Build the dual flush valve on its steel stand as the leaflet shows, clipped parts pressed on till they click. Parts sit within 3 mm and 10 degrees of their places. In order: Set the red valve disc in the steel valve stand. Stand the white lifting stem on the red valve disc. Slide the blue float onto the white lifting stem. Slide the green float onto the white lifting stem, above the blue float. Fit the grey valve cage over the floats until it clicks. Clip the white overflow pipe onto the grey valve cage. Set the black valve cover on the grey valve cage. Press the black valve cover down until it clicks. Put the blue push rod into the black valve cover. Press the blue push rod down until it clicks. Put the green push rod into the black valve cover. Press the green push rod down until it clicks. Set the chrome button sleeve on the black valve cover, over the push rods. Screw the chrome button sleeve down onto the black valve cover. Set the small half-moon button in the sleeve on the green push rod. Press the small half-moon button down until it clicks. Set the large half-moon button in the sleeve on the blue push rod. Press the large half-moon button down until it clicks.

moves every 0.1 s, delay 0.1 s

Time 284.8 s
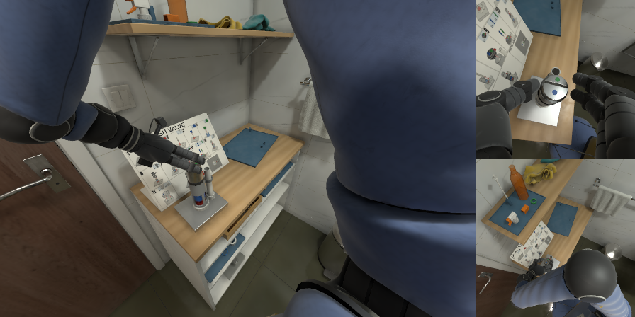C537 R461581353548574547582481446053t500462677i515537678m485537678e496437311 E473537

R497483500
R490486504
R482494509
R479499512
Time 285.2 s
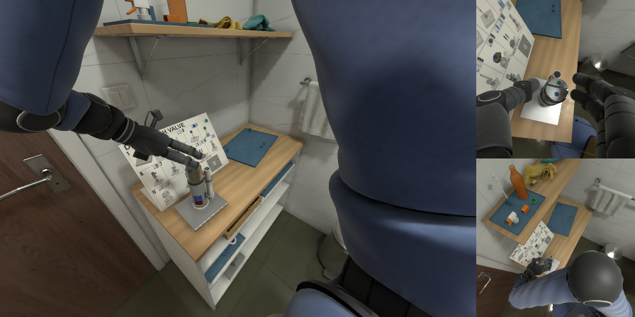C537 R456576356548574547582481446053t500462677i515537678m485537678e496437310 E473537

R481501510
R489504505501500500500
R496506501e491505501
R499506499
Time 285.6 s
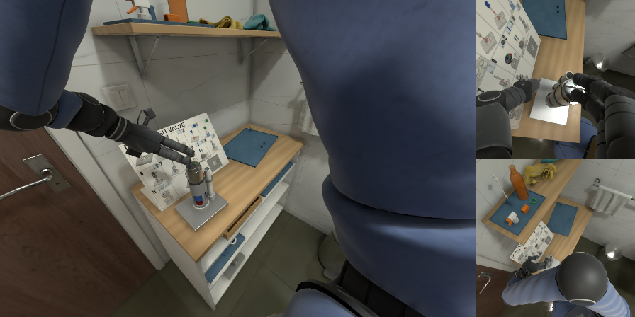C537 R452578359548574547582481445053t500462677i515537678m485537678e491439310 E473537

R500505498
R500505498
hold
R499500498
